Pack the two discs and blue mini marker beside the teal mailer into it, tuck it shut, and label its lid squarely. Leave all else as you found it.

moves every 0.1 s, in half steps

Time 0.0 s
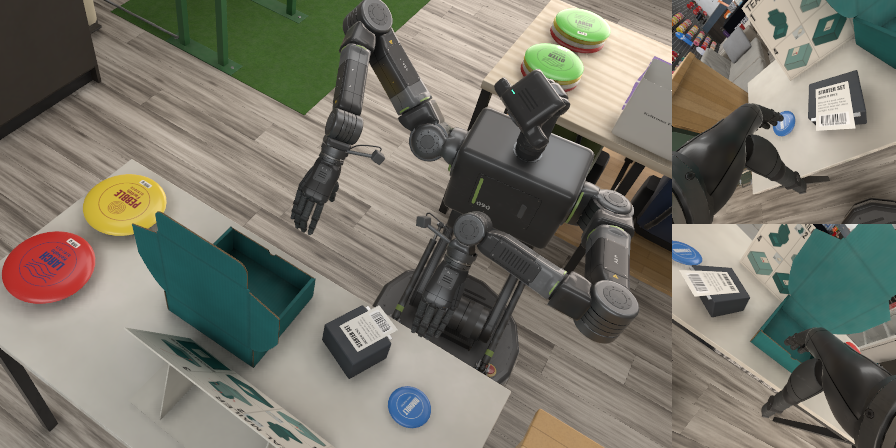C551 R523799497500600500453500412096t515488623i521606624m504606625r487607622l472604602e545730594 L584805437500600500547500588096t515512623i521394624m504394625r487393622l472396602e661759413

R502498501 L502498501
R502492501 L502492501
R504476502e489502511 L504476502e503468508
R504458502499500502500e480494516 L504458502499500502500e509444515
R504444502e476484516 L504442502e511428520
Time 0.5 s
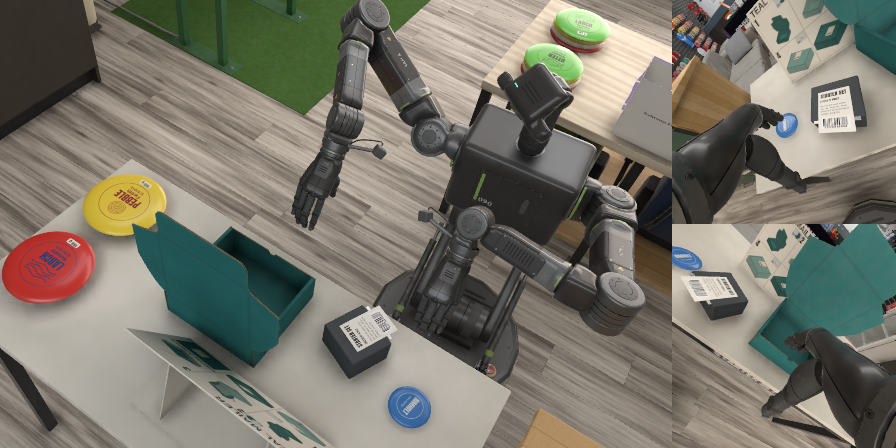C551 R523794497500600500453499412096t515488623i521606624m504606625r487607622l472604602e544730596 L584799437500600500547501588096t515512623i521394624m504394625r487393622l472396602e662753414

R503442503e480478511 L504442502e510434517
R503448499500500500500e482476508 L503448499500500500500e508442516
R501454498e483474504 L503456499e506446516
R502458496e483474504 L501460498e505450513
R501458498e484474502 L501458498e505450513
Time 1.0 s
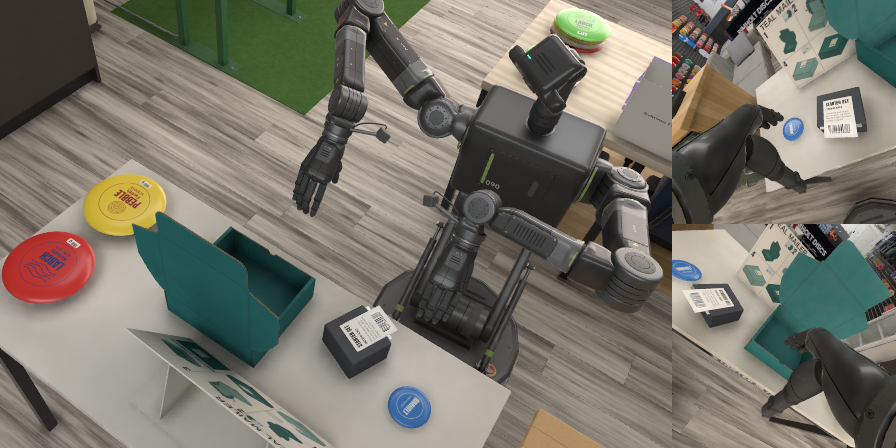C551 R523782498500600500453500412096t515488623i521606624m504606625r487607622l472604602e539723597 L584787437500600500547501588096t515512623i521394624m504394625r487393622l472396602e665738418

R503460499e482474501 L501460498e505450513
R503466499e481476499 L501468498e504454510
R502482496 Le501470507
hold
R502502496501500498500 L503502497
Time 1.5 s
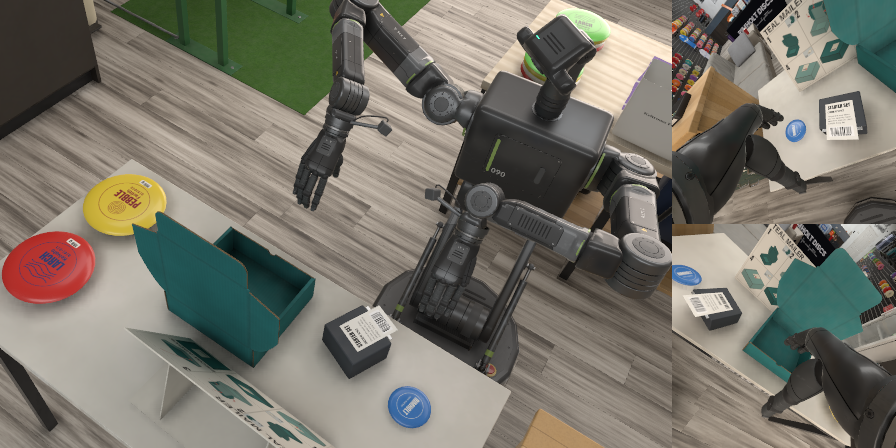C551 R523777497500600500453500412096t515488623i521606624m504606625r487607622l472604602e535720597 L584783437500600500547500588096t515512623i521394624m504394625r487393622l472396602e666730420

R501494498
L503496499
hold
B500499500
B501495499
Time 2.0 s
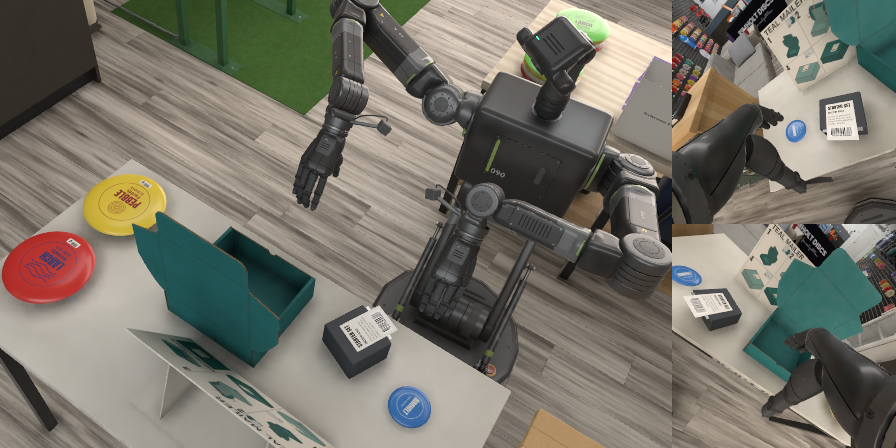C551 R523777497500600500453500412096t515488623i521606624m504606625r487607622l472604602e536720597 L584783437500600500547501588096t515512623i521394624m504394625r487393622l472396602e666730420

B503487498
L498498499501500498500 B505479497
B506472497
B507466496
B509459495
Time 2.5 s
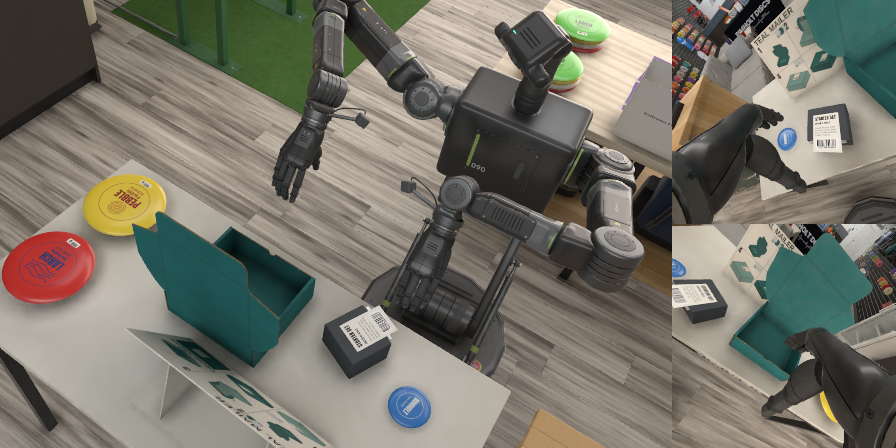C551 R509777503500600500452500413096t515488623i521606624m504606625r487607622l472604602e525720602 L569782442500600500548500587096t515512623i521394624m504394625r487393622l472396602e653730423

B510453493
B511449493
B512445493
B512442492
B513440492
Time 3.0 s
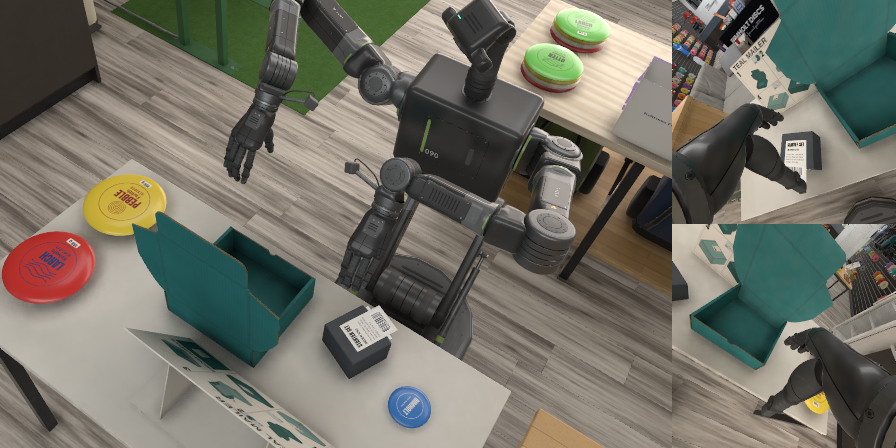C551 R480777515500600500449500414096t515488623i521606624m504606625r487607622l472604602e499720613 L538782452500600500551500586096t515512623i521394624m504394625r487393622l472396602e622730431

B513440492
L504498499 B513439492
B512440492
B512442492
B512444493
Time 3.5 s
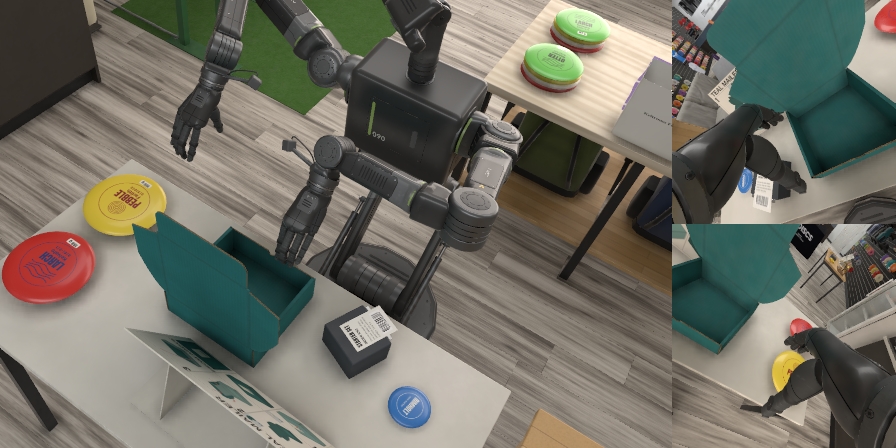C551 R448777530500600500447500415096t515488623i521606624m504606625r487607622l472604602e471720627 L505782465500600500553500585096t515512623i521394624m504394625r487393622l472396602e589730441

B512447493
R503498499 B510453494
B509458494
B508465495
B507471496
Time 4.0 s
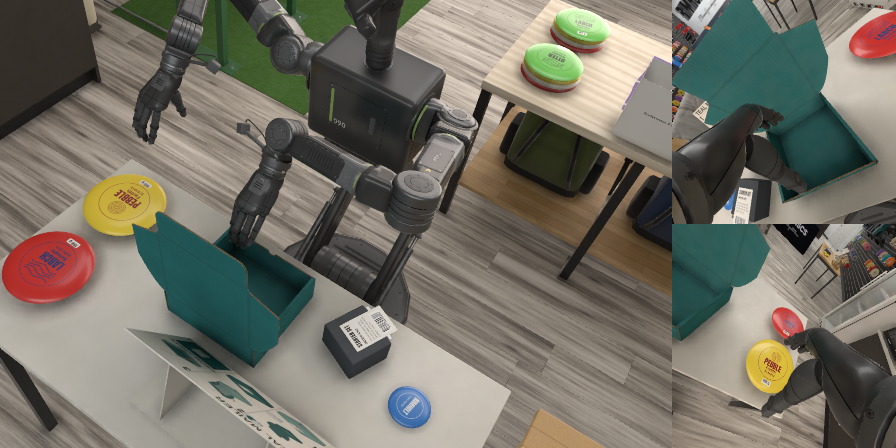C551 R426777540500600500445500417096t515488623i521606624m504606625r487607622l472604602e449720638 L481782475501600500555500583096t515512623i521394624m504394625r487393622l472396602e563730450

B505478497
B503485498
B501493499
hold
hold
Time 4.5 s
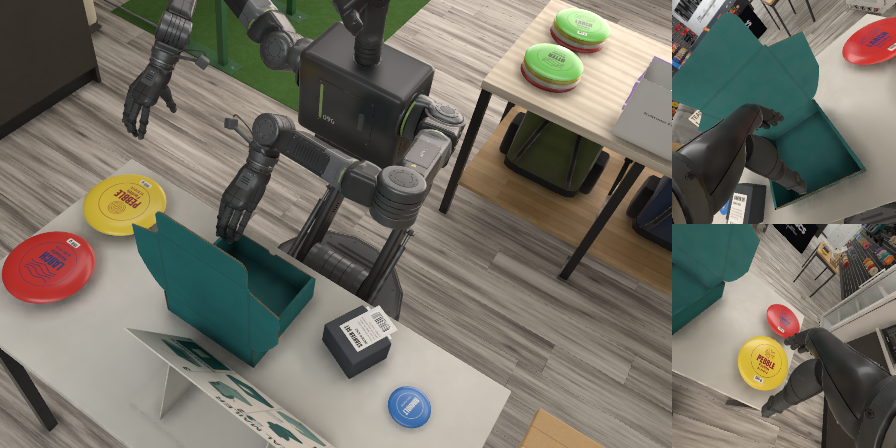C551 R421777543500600500444500417096t515488623i521606624m504606625r487607622l472604602e443720641 L476782477500600500556500583096t515512623i521394624m504394625r487393622l472396602e556730452

hold
hold
hold
hold
hold
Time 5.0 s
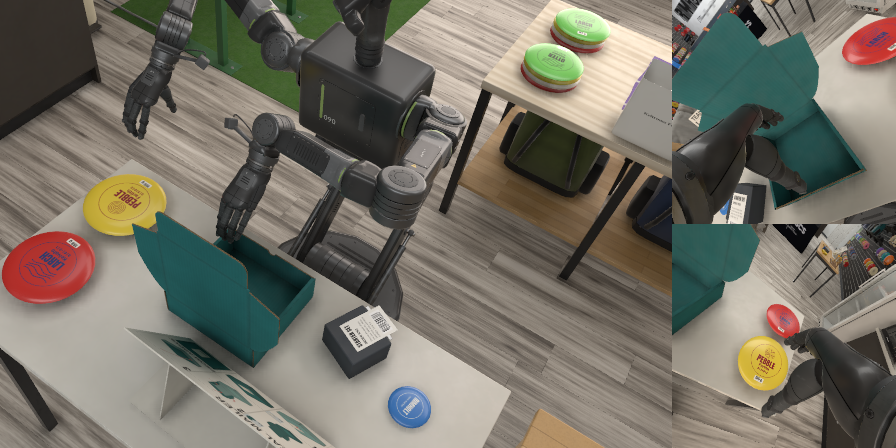C551 R421777543500600500444500417096t515488623i521606624m504606625r487607622l472604602e443720641 L476782477501600500556500583096t515512623i521394624m504394625r487393622l472396602e555730452

hold
hold
hold
hold
E512500
E538500
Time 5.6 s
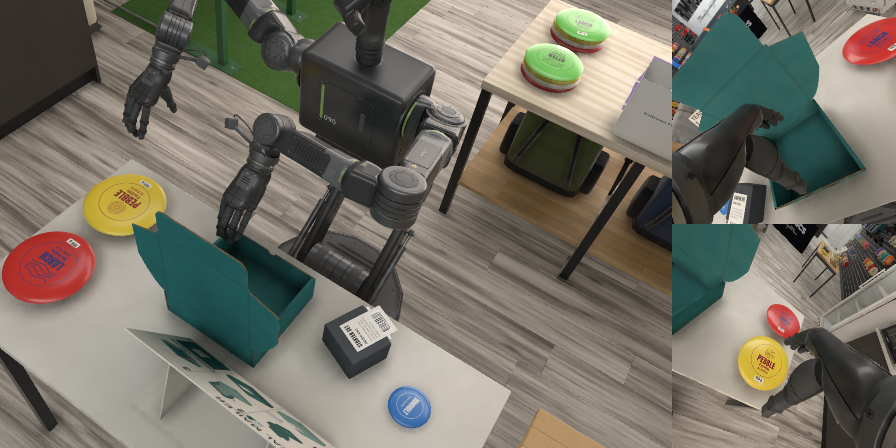C551 R421777543500600500444500417096t515488623i521606624m504606625r487607622l472604602e443720641 L476782477500600500556500583096t515512623i521394624m504394625r487393622l472396602e555730452

E573500
E602500
E618499
E616499
E594499
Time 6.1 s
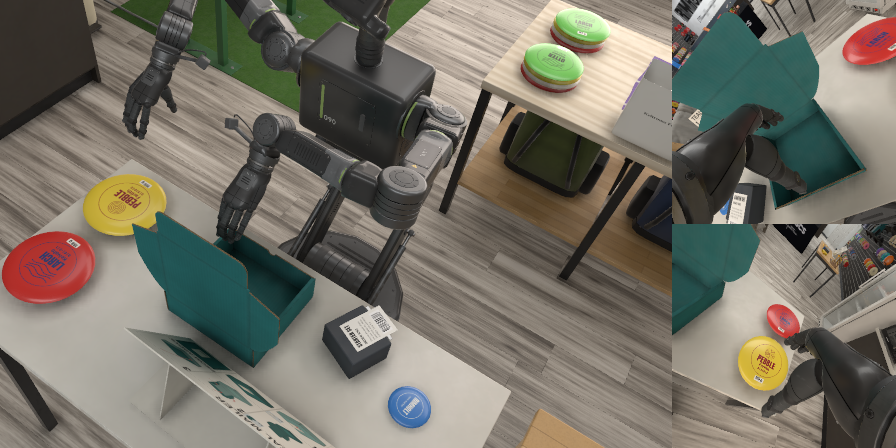C551 R421777543500600500444500417096t515488623i521606624m504606625r487607622l472604602e443720641 L476782477500600500556500583096t515512623i521394624m504394625r487393622l472396602e555730452

E559500
hold
hold
hold
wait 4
R502498496500498500500
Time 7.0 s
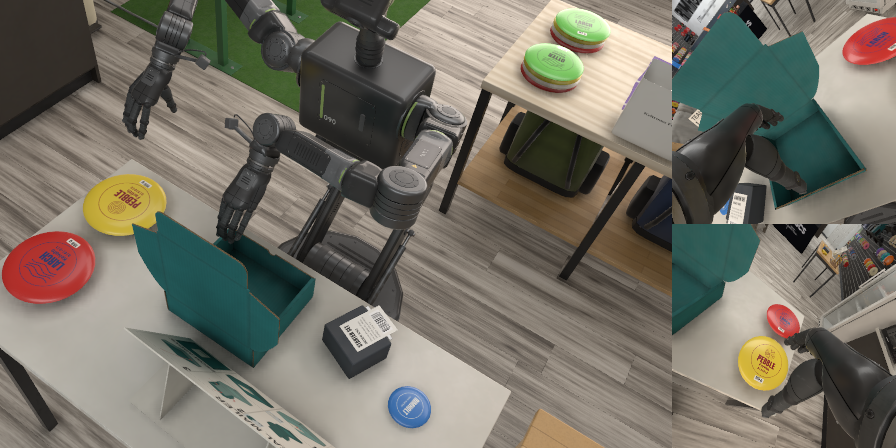C551 R421777543500600500444500417096t515488623i521606624m504606625r487607622l472604602e443720641 L476782477500600500556500583096t515512623i521394624m504394625r487393622l472396602e555730452

R506500491500494500500
R512502481500488500500
R518504472499482498500
R522504463498476497500
R527506457495470496500e465538477
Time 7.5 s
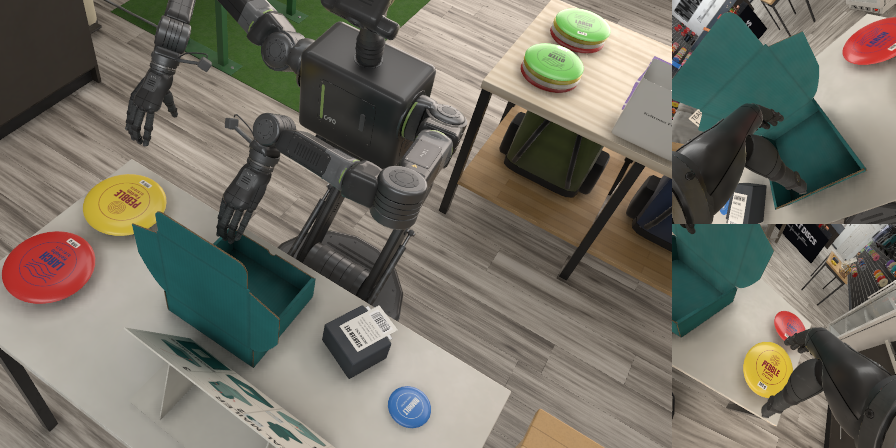C551 R423778538501600499454500411096t515488623i521606624m504606625r487607622l472604602e438724638 L476782477500600500556500583096t515512623i521394624m504394625r487393622l472396602e555730452

R533508451493466497500e460544471
R535508447491462496500e458556467
R537506446487460494500e459570469
R539504445483458492500e462582465
R536500449479460492500e468596468
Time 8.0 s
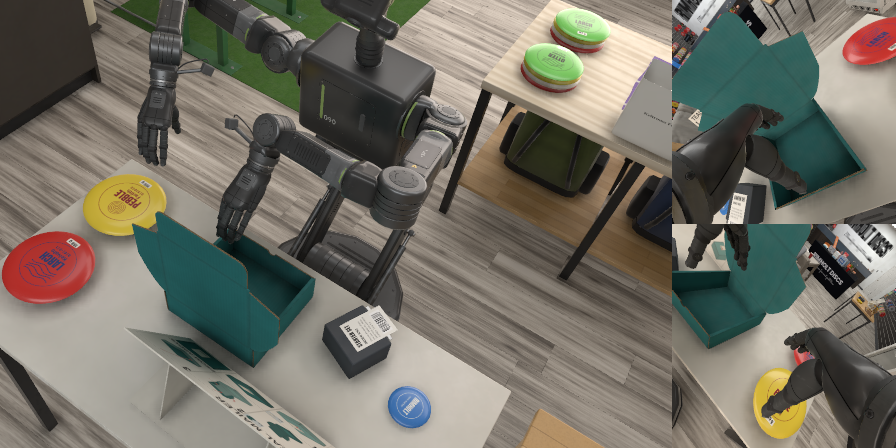C551 R431780525507599492485493401096t515488623i521606624m504606625r487607622l472604602e428739631 L476782477500600500556500583096t515512623i521394624m504394625r487393622l472396602e555730452

R532500454473462491500
R524498459469466491500
R513498468466470491500
R501500478461476491500
R484502489460484492500
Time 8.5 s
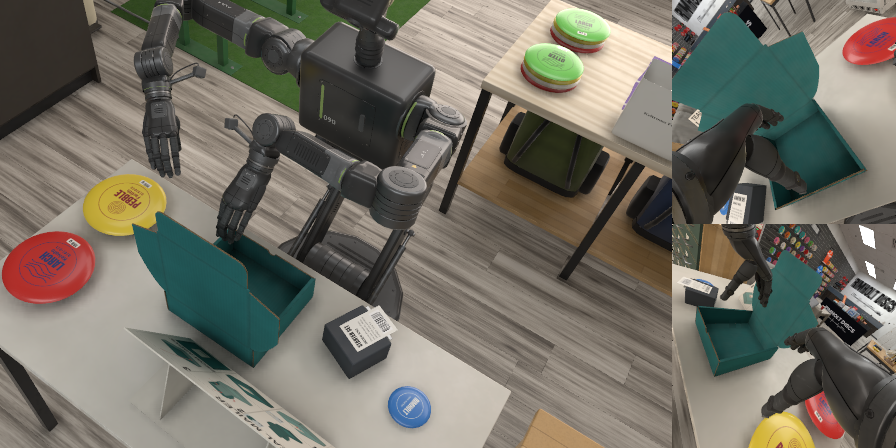C551 R436780515519593470512467406096t515488623i521606624m504606625r487607622l472604602e426744629 L476782477500600500556500583096t515512623i521394624m504394625r487393622l472396602e555730452

R469508503458494493500
R458518519461500494500
R449526535462508496500
R444536550463514497500e542602563
R437548565464520499500
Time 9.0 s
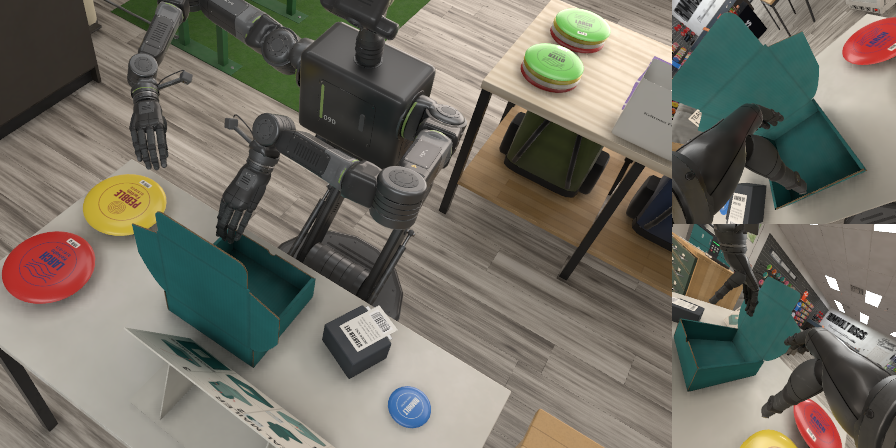C551 R427783518521581445511442419096t515488623i521606624m504606625r487607622l472604602e431743637 L476782477500600500556500583096t515512623i521394624m504394625r487393622l472396602e555730452

R424566590460530499500e589666588
R420588609458536501500e613690594
R423604626455542500500
R438614634458544501500
R456616629463542502500
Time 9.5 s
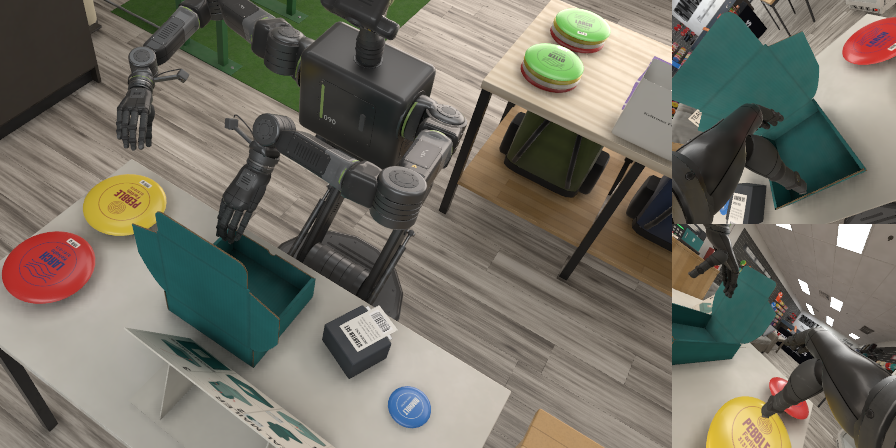C551 R411792539503572431499431428096t515488623i521606624m504606625r487607622l472604602e449762653 L476782477500600500556500583096t515512623i521394624m504394625r487393622l472396602e555730452

R478600611475536502500
R488564586490526504500
R488532567502520506500
R491524553503516505500
R495516536504510502500
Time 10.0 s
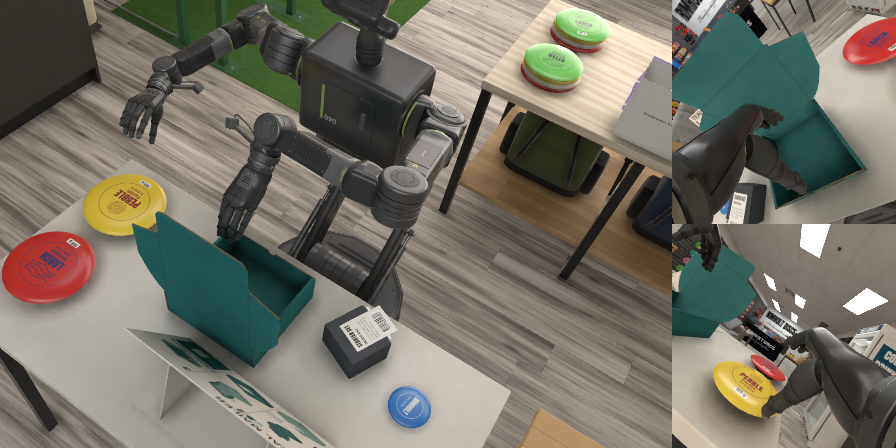C551 R406808560484564425486423438096t515488623i521606624m504606625r487607622l472604602e474782659 L476782477500600500556500583096t515512623i521394624m504394625r487393622l472396602e556730452

hold
hold
R501498497500500500500
hold
R502498499
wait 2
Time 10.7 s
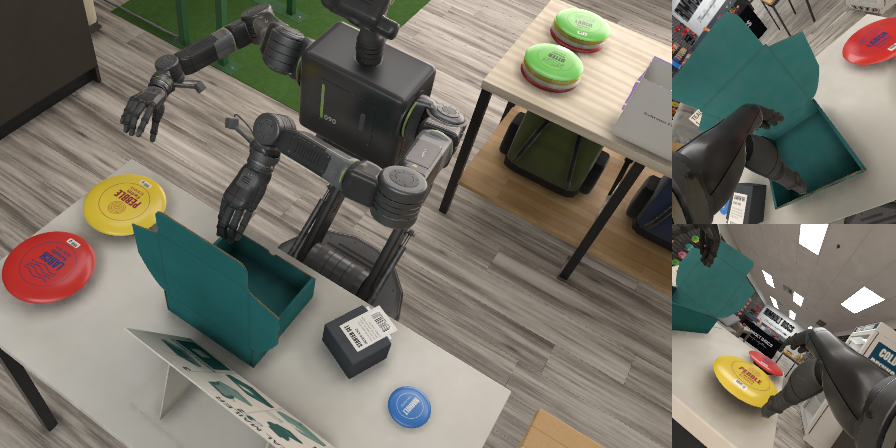C551 R406809563482564425485423438096t515488623i521606624m504606625r487607622l472604602e476783659 L476782477500600500556500583096t515512623i521394624m504394625r487393622l472396602e555730452

hold
hold
hold
R501496497
R501496494
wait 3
R502496499
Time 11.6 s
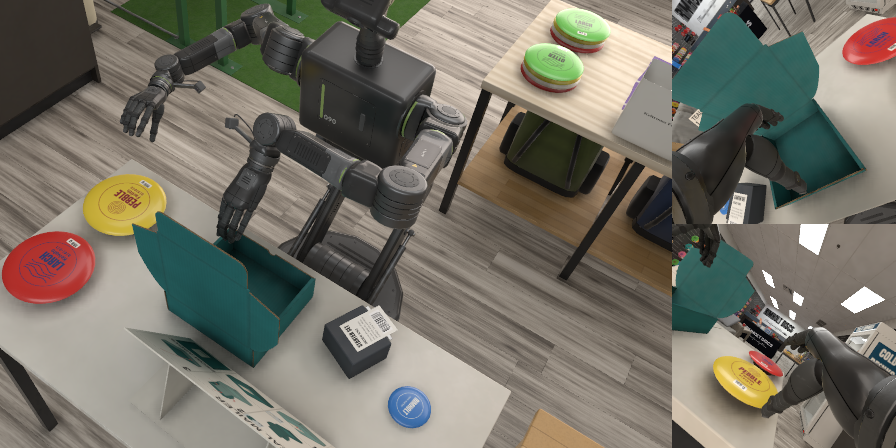C551 R406808562482564425485423438096t515488623i521606624m504606625r487607622l472604602e475782659 L476782477500600500556500583096t515512623i521394624m504394625r487393622l472396602e555730452

R500496500
R498492501504498502500
R496488505508494505500
R494482506513490509500
R491476508516486511500
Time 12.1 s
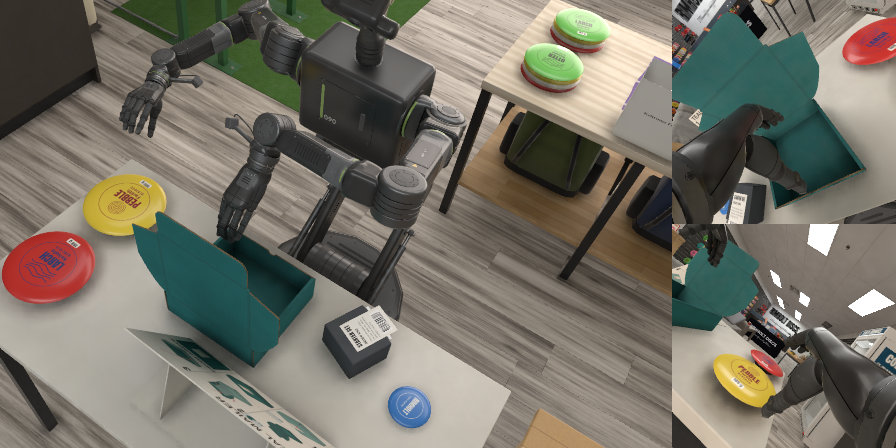C551 R405806564483568429491427433096t515488623i521606624m504606625r487607622l472604602e473779660 L476782477500600500556500583096t515512623i521394624m504394625r487393622l472396602e555730452

R490470506520482513500
R489466505526478515500e461450501
R491464501528474515500
R491462496533472515500
R493462488536470515500
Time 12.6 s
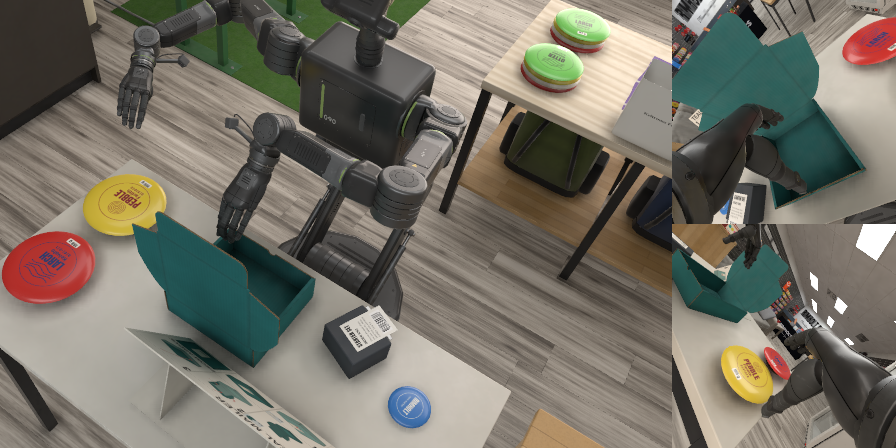C551 R402798566488582444514445418096t515488623i521606624m504606625r487607622l472604602e463766660 L476782477500600500556500583096t515512623i521394624m504394625r487393622l472396602e555730452

R493462478537468514500
R496464472539466513500e426434461 Le498502501
R498468463541464512500e421438450
R503472456542464511500e424448444
R504478450541468512500e425460434
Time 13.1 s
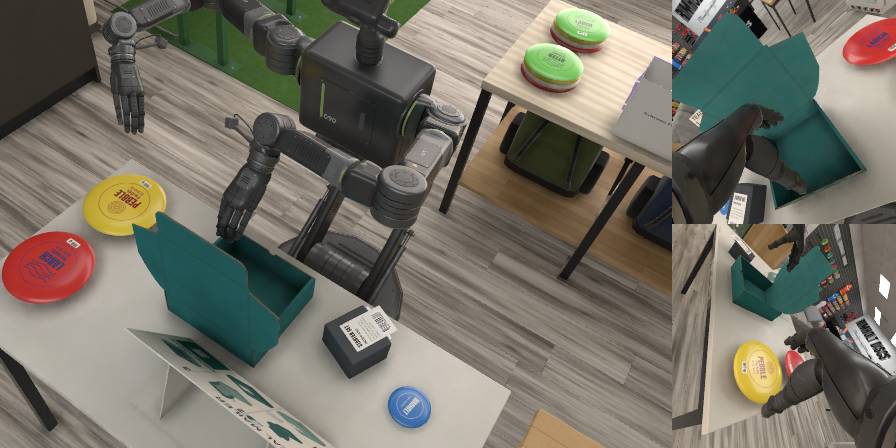C551 R402792559492596472544478413096t515488623i521606624m504606625r487607622l472604602e445750650 L476782477500600500556500583096t515512623i521394624m504394625r487393622l472396602e555729452

R508486445540470511500e427474425
R510490441538472507500e431488420
R513496442534474505500e435504416
R516504443531480504500
R517508444528484504500
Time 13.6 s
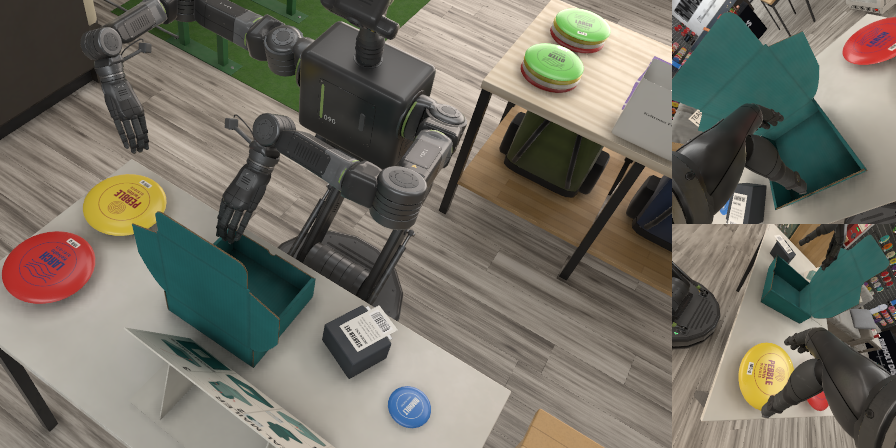C551 R404792546490600499563506422096t515488623i521606624m504606625r487607622l472604602e428748632 L476782477500600500556500583096t515512623i521394624m504394625r487393622l472396602e555730452

R519512448524488501500
R518518453521492499500e470536429
R518522461519498497500e476566432
R519526469517500494500e485578439
R518528477515504493500e493574448
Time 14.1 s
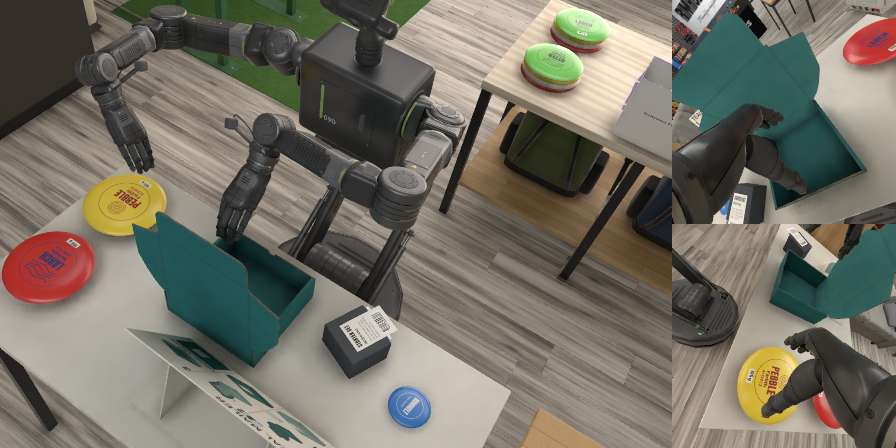C551 R407797536494598516567516427096t515488623i521606624m504606625r487607622l472604602e419759614 L476782477500600500556500583096t515512623i521394624m504394625r487393622l472396602e555730452

R517532482515506493500e498568456
R514526489512508493500e502556466
R512524493510508494500e506552472
R511522498507508493500e508544479
R509518499507508493500e508538483
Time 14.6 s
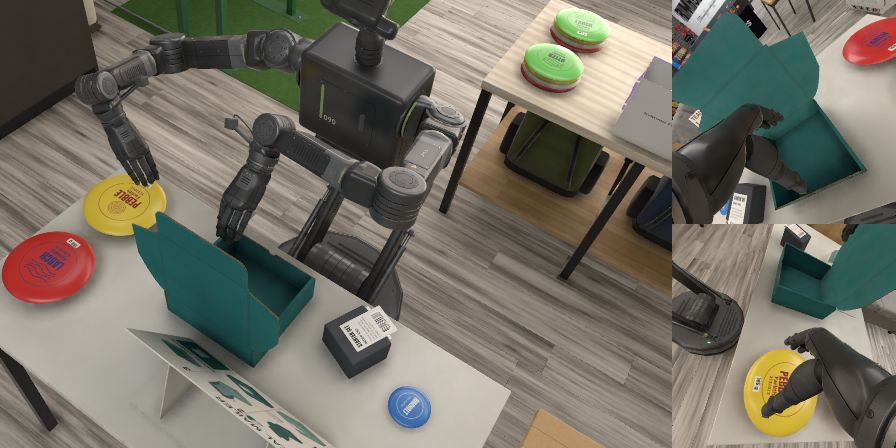C551 R410804534501597525563518424096t515488623i521606624m504606625r487607622l472604602e420774606 L476782477500600500556500583096t515512623i521394624m504394625r487393622l472396602e555730452

R508514502507506496500e507530489
R507508500503504498500e505520492
R506504501502502499500
hold
R503498501
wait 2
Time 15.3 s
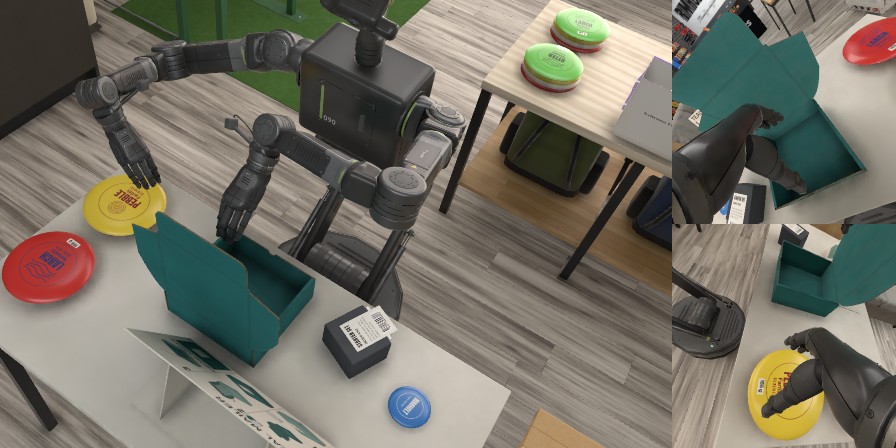C551 R411806534504596527561519423096t515488623i521606624m504606625r487607622l472604602e421778604 L476782477500600500556500583096t515512623i521394624m504394625r487393622l472396602e555730452

hold
hold
R504498502
hold
hold
R504496502
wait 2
R501502506497502495500t500504501i500496501m500496500r500496500l500497502 L490494514508506509500t500496501i500504501m500504500r500505500l500503502
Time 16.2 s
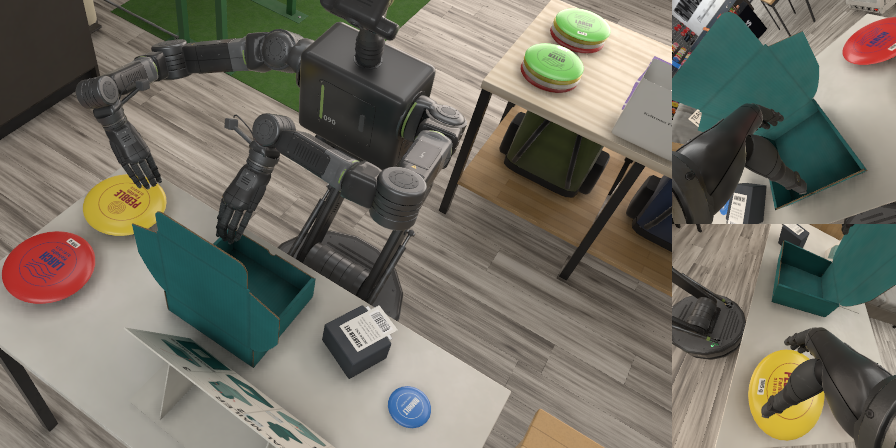C551 R411806535504596527561519423096t515488623i521606624m504606625r487607622l472604602e421778605 L476782477500600500556500583096t515512623i521394624m504394625r487393622l472396602e555730452

R500506512491504489500t500510501i500490501m500490500r500490500l500493504 L474490530518512517500t500490501i500510501m500510500r500510500l500507504
R497510521484506482500t500511501i500488501m500488500r500488500l500491504 L452482556532522532500t500489501i500512501m500512500r500512500l500509504
R494514528476508477500t500513500i500488500m500488500r500488500l501491504 L436474575544530543500t500488500i500512500m500512500r500512500l501509504
R492518533473508472500t500512500i500489500m500488500r500488500l501492503 L432458583552534552500t500488500i500511500m500512500r500512500l501508503
R494520535472508470500t500512500i500489500m500488500r500488500l500491502 L437442577554532556500t500488500i500511500m500512500r500512500l500509502
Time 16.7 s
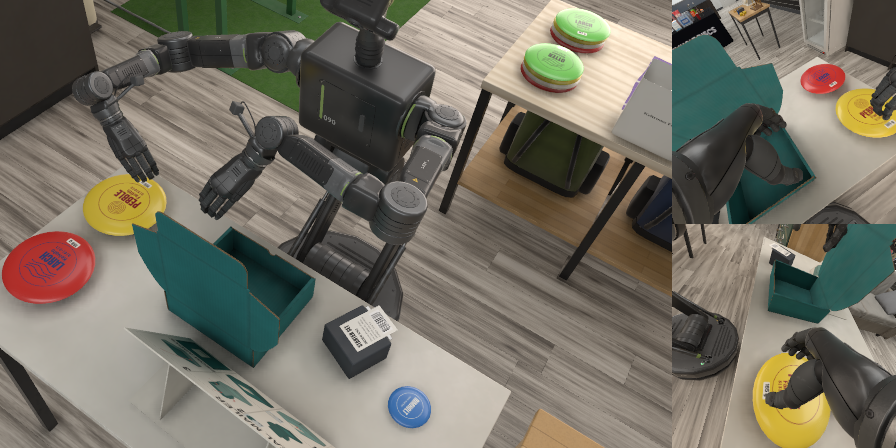C551 R411809539520597512558498419069t515505624i521588626m504589625r488589622l473592608e424778615 L463777492477593530571495570069t515495624i521412626m504411625r488411622l473408608e557740449

R494520535472510470500t500513500i500489500m500488500r500488500l500488501 L448422568556528559500t500488500i500511500m500512500r500512500l500508501
R494520532473510472500t500501500i500498500m500496500r500495500l500493500 L461408555556526559500t500495500i500501500m500501500r500505500l500506500
R494520532474512474500t500508499i500496499m500498499r500495500l500494500 L477392538555522562500t501485498i500506499m500503499r500504500l500506500
R498520530475512478500t499500500i500497500m500498500r500498500l500498500 L489382521554520563500t500499500i500503500m500503500l500504500
R498518530475516483500t500504500i500495500m500495500r500496500l500496500 L506378501550516565500t500495500i500505500m500504500l500503500
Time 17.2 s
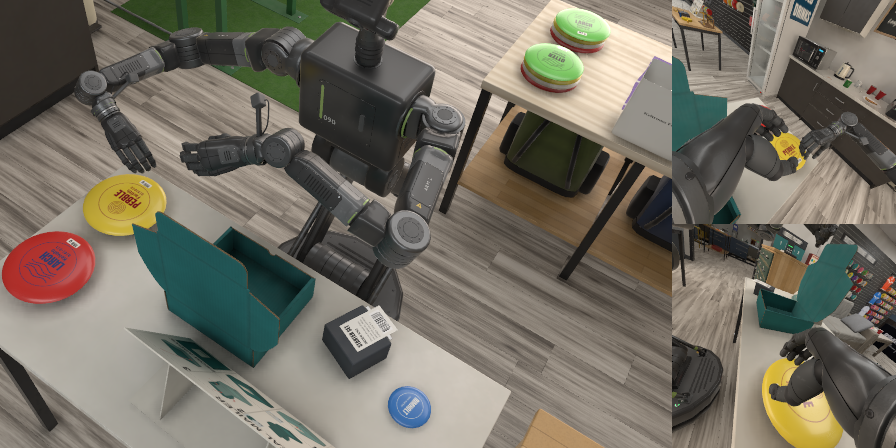C551 R410814546541590486547465419047t515517624i521578625m504579625r488578622l473579609e430782624 L453753507453550573585505552042t516479624i521423625m504421625r488422622l473420609e562758447

R496516528476518484500t500503500 L518374484551514567500t499504500i500500501l500501500
R496516528479520489500t501507500i500497500m500499500 L534378467551510562500t500502500i500499500m500501500
R498514527479522492500t501519496i500490498m500496499 L543384452553508559500t500503500i500499500e529552505
R500512526479526497500t500502500i500498500m500499500 L551398438563508548500e528548506
R500512523481528500500t500494501i500503501 L556410427573512537500e516568518
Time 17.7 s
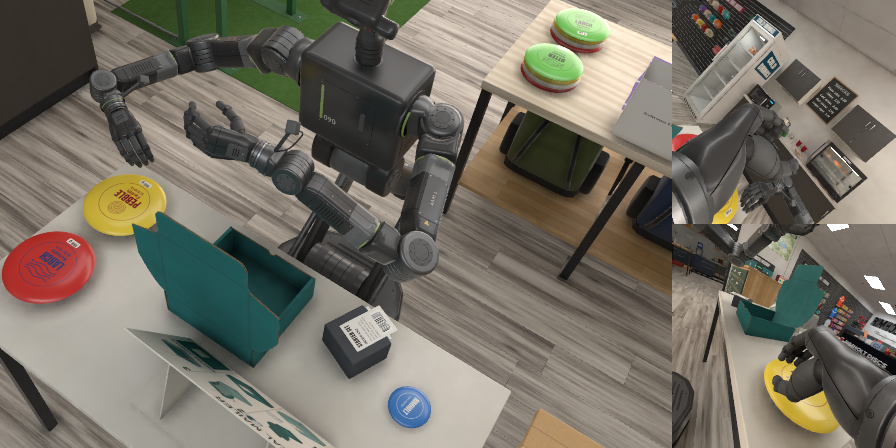C551 R409818552543581460528446421028t516529623i521569624m504574625r488575622l473577609e441791632 L460722499450487586583523551045t515483624i521423626m504423625r488423622l472421609e569772448

R500512523482530502500i500505501 L559422421577514529500e500588531
R499510522483530503500 L558430416578514527500e489590540
R501508521485532507500 L561446405576514528500e483594551
R502506518486536509500 L563458394574512527500e480588558
R503506519488538510500 L566468383572510528500e486570549
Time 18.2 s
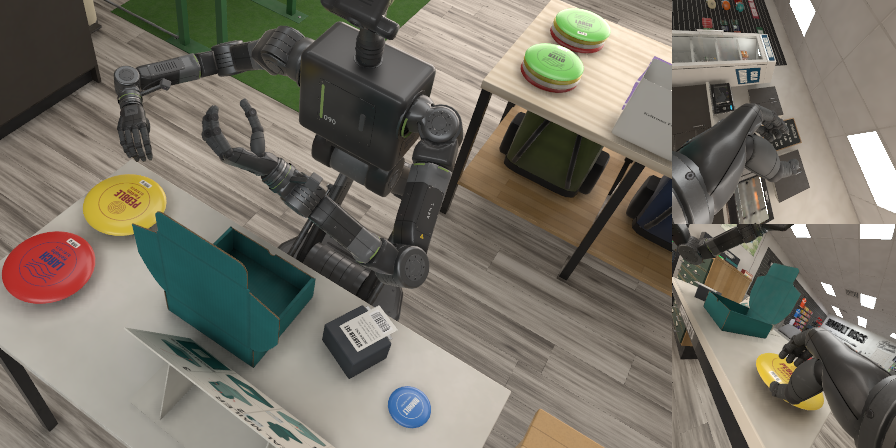C551 R408821557526575440509436424040t515519625i521574625m504574625r488575622l473577609e457800639 L474704475469428562586507551045t515483624i521423626m504423625r488423622l472421609e568793458

R503506519486538511500 L564472384571510526500
R502506518486538511500 L559492383569510520500
R501508516488538510500 L553512382569512516500e533514503
R502508515488538510500 L549532379571514512500e546508495
R504506514488536510500 L549538382568516511500e551502491
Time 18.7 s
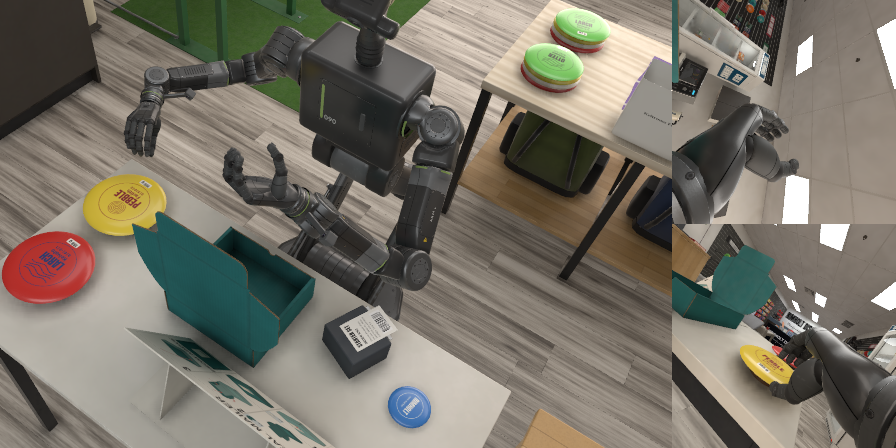C551 R407822561497569428491428431040t515519625i521574625m504574625r488575622l473577609e478809641 L488703444485402511590491542045t515483624i521423626m504423625r488423622l472421609e574800461

R502506511489528509500 L546552386568518511500e552506496
R500502507493520507500 L550562391567518512500e550508501
L548572396567520512500e553512505
L549576398568520514500
L552580406567518517500
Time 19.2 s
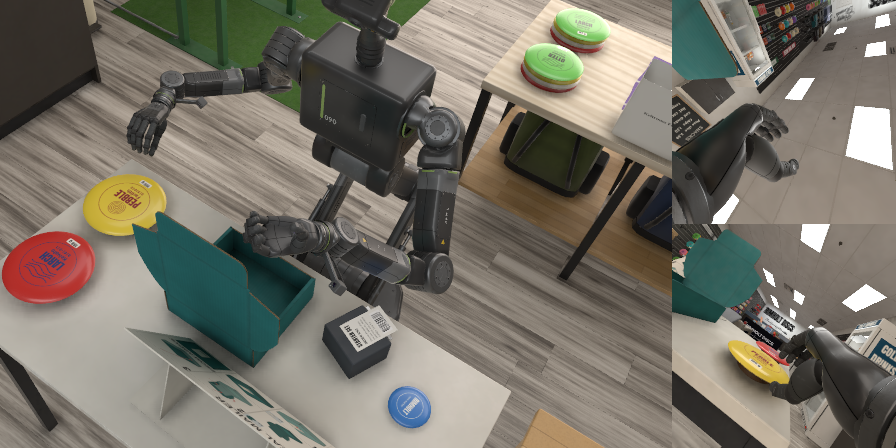C551 R406823563482565426485424437040t515519625i521574625m504574625r488575622l473577609e488813639 L500719415490410457597481518045t515483624i521423626m504423625r488423622l472421609e587802461

L556588413567516520500
R502500499 L559592421568516521500
L562594426567514524500
L567594434568512526500
L572600441569512530500
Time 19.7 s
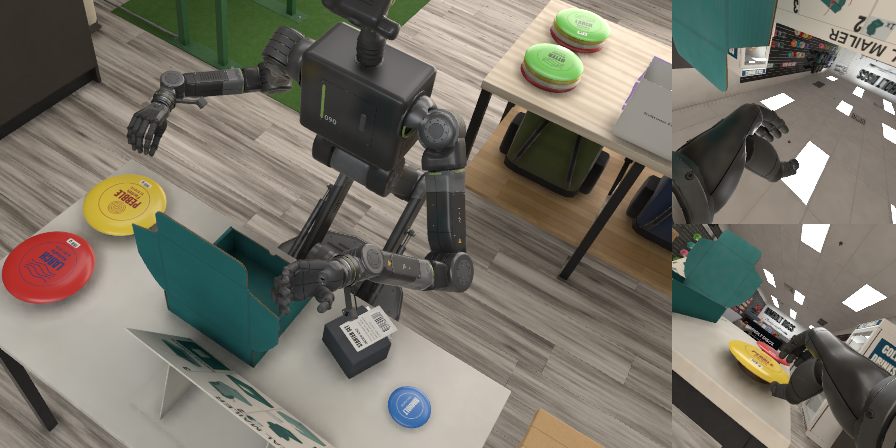C551 R406823563482565426485424437040t515519625i521574625m504574625r488575622l473577609e488813639 L514743394494447416600494496045t515483624i521423626m504423625r488423622l472421609e600805464

L574600449571510534500
L576602455570508536500
L578600465570506536500
L582602472571504538500
L584598480570496536500
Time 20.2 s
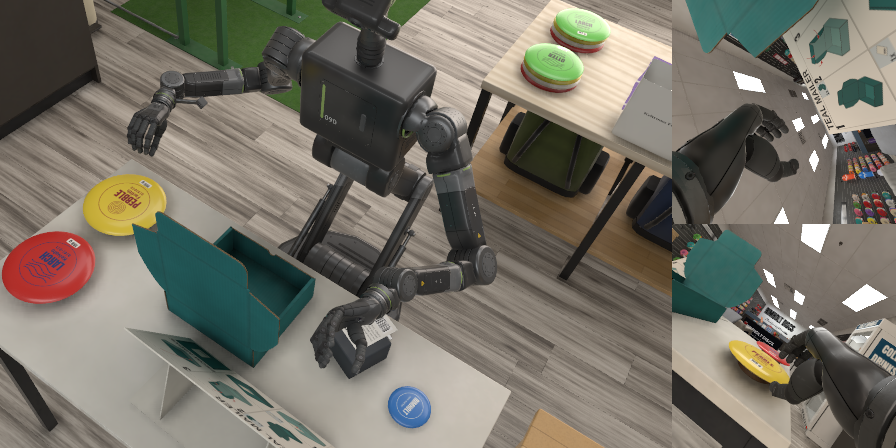C551 R406823563482565426485424437040t515519625i521574625m504574625r488575622l473577609e488813639 L533771383494503400596526495045t515483624i521423626m504423625r488423622l472421609e616806471

L589600487571488534500
L589598496571484531500
L589596503573482530500e542500533
L587592514576482530500e539498532
L585588527576480530500e539496532
